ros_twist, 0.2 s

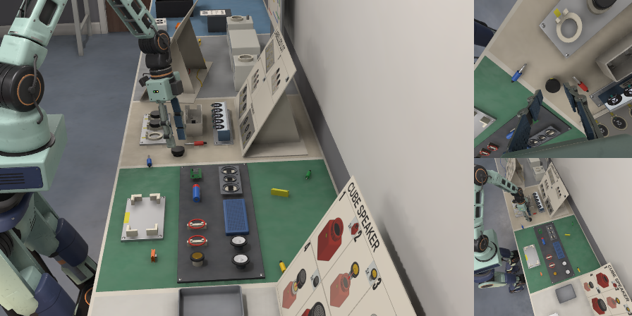R 383 284 53, 15 -14 -98, 46 88 -5, 53. Base. Camera 466 -1456 894, 5 88 -47, 100 -6 -2

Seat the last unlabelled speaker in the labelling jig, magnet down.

twist: {linear: {x: 0.002, y: 0.006, z: -0.012}, angular: {x: 0.40, y: 0.42, z: 0.25}}
gripper: {position: 0.053}
cmd_vel: {linear: {x: 0.000, y: 0.000}, angular: {z: 0.00}}
